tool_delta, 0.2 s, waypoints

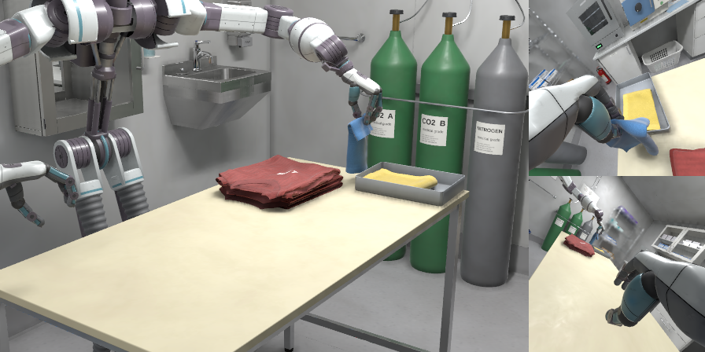R -488 580 1641, 44 87 23, 77 -50 41, 60, tips 21 18 153, 30 98 155, 6 98 155. L 335 546 2429, 5 100 -1, -96 5 28, 4, tips 15 -38 153, 30 -61 154, 6 -65 156. Base. Camera 764, 0 29 96, 100 0 0

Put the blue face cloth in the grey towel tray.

R500500500500500500501t500500500i500500500m500499500 L501498513500500500496t508480495i499511496m500508496 B500500500
